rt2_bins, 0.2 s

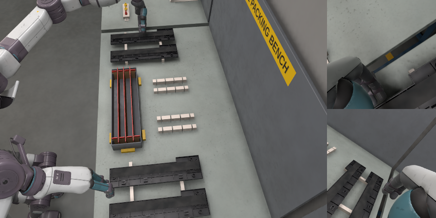R 559 -332 301, 0 0 -100, 100 0 0, 119, tips 21 -14 152, 30 130 154, 6 130 155. L 778 669 57, 0 -68 -73, 0 -73 68, 37, tips 21 -29 153, 30 -87 155, 5 -87 155. Base. Camera 759 -589 1048, 6 57 -82, 99 -11 0

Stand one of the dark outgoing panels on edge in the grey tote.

0 128 128 128 128 128 128 0 128 128 128 128 128 128 128 128 128 128 124 116 127 128 128 176 128 128 128 128 128 128 128 128 128 128 128 128
